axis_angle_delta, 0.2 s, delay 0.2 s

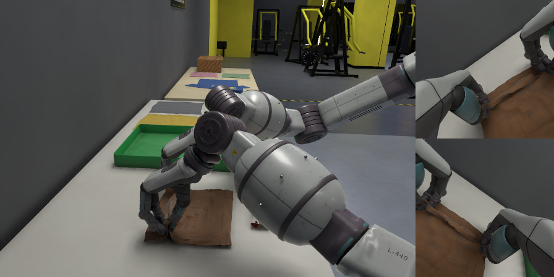R 831 -32 32, -1 0 -100, 100 5 -1, 0, tips 22 51 151, 29 68 153, 6 68 153. L 832 165 33, 0 0 -100, -100 3 0, 0, tips 21 -49 152, 30 -68 154, 6 -65 153. Base. Camera 701 849 465, 6 -95 -32, -100 -7 2

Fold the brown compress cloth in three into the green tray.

right position: -0.3 0.0 2.3; rotation: -0.88 0.39 0.26 0.1; thumb: 0.1 1.0 -0.4; index: 0.0 -0.8 -0.3; middle: 0.0 -0.2 -0.1
left position: -0.3 0.0 2.3; rotation: 0.30 0.85 0.43 0.1; thumb: 0.2 -1.3 -0.5; index: -0.1 1.1 -0.4; middle: 0.0 0.2 -0.1
base: 0.0 0.0 0.0
